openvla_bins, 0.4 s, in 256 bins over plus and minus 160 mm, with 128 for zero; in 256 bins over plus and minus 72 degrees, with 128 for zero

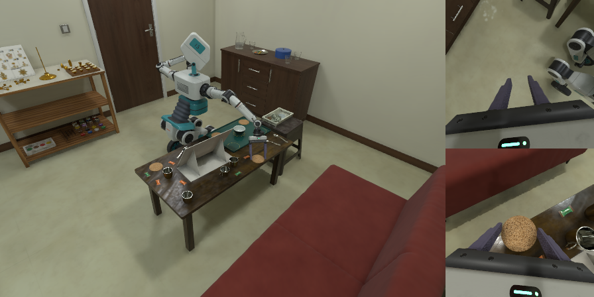R 269 72 1917, 4 99 11, -99 5 -10, 98. L -299 -737 2730, 24 79 57, -2 59 -81, 45. Base. Camera 1245, 2 -81 -59

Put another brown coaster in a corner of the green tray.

173 72 183 128 102 110 175 128 128 128 128 128 128 89 128 128 128
